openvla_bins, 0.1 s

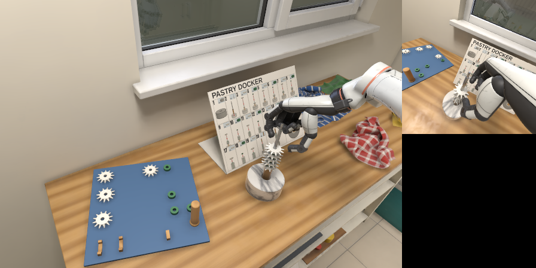R 240 27 798, -29 82 48, -61 -55 57, 33, tips 22 29 161, 22 105 163, 9 62 106, -14 57 94, -31 56 85. Base. Camera 725, 4 -76 -65

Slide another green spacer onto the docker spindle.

126 124 126 130 126 125 47 129 133 126 129 124 126 128 128 128 128 128 128 128 128 128 128 128 128
